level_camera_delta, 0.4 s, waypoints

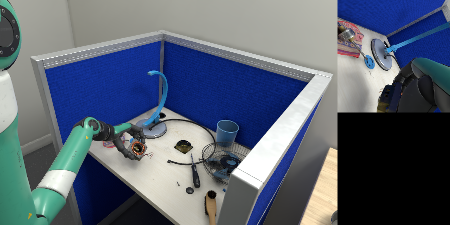R -107 666 759, 54 84 0, 31 -19 93, 64, tips 22 14 154, 30 97 154, 5 100 155. Camera 751, 3 53 85, 100 -6 0

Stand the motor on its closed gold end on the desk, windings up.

R476510503487486472485t503540492i499473495m501486497
